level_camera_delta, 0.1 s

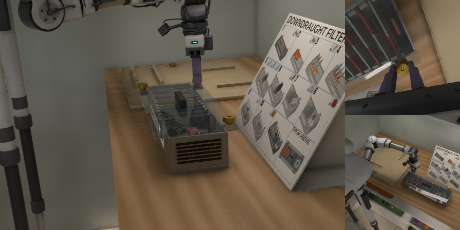R 46 333 1348, 1 100 0, 8 0 100, 25. Base. Camera 1232, -2 30 95, 100 6 0

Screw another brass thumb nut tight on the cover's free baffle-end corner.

R499500499500510500475 B500500500
